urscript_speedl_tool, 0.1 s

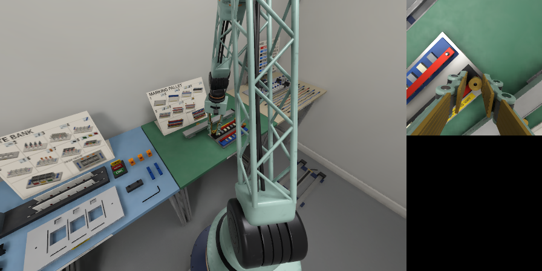R 72 645 677, 0 100 0, -98 0 22, 30. Camera 717, 0 71 70, 100 0 0

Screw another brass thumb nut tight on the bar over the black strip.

speedl(in_tool([-0.005, 0.012, -0.003, -0.02, 0.01, 0.03]), a=5)
rq_move(212)
